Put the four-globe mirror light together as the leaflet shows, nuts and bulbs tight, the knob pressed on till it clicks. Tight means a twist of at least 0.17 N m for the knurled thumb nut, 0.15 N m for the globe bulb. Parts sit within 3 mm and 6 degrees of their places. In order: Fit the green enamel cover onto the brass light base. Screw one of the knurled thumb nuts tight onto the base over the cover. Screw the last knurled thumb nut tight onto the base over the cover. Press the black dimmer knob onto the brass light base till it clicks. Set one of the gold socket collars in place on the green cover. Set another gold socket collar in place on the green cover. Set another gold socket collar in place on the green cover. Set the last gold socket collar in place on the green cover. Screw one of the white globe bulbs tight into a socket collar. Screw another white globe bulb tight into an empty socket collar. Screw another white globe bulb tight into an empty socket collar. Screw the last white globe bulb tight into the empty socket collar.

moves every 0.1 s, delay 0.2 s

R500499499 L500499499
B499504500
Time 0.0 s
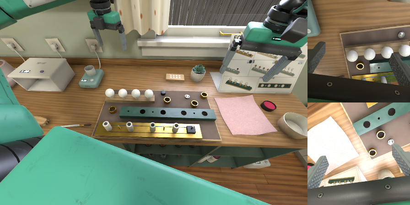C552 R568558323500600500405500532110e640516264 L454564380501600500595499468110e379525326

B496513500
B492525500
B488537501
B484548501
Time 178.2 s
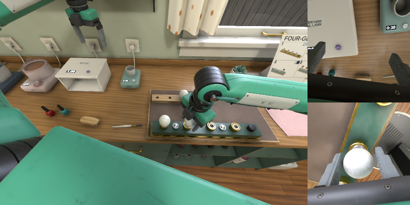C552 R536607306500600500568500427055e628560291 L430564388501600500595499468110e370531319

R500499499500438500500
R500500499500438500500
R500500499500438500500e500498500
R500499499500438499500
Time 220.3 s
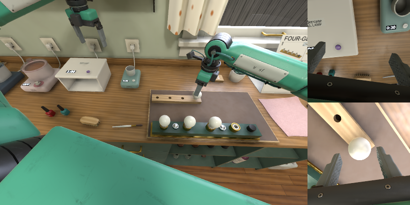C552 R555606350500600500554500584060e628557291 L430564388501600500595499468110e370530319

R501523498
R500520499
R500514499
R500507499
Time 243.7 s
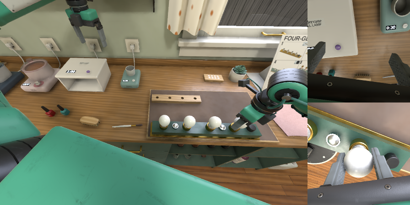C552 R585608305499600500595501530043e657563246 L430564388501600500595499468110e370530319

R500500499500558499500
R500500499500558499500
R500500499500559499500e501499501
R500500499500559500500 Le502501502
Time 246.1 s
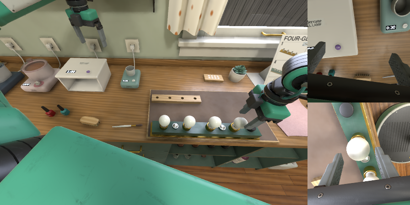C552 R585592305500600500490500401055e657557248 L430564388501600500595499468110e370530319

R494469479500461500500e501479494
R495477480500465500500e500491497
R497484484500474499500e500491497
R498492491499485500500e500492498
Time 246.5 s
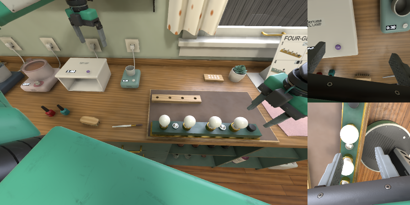C552 R583579298500600501540501408055e657549246 L430564388501600500595499468110e370530319

R499497496
hold
hold
hold
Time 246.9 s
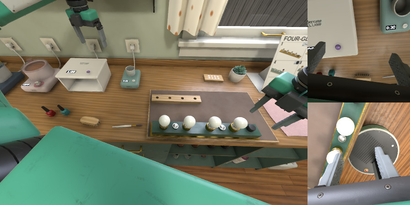C552 R583577296500600500552500414055e657547245 L430564388501600500595499468110e370530319

hold
hold
hold
hold
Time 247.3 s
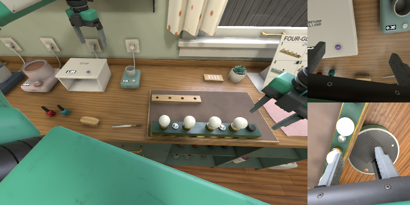C552 R583577296500600500551500414055e657547245 L430564388501600500595499468110e370530319

hold
hold
hold
hold
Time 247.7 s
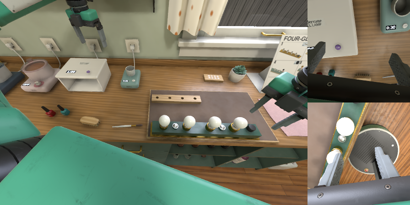C552 R583577296500600500551500414055e657547245 L430564388501600500595499468110e370530319

done
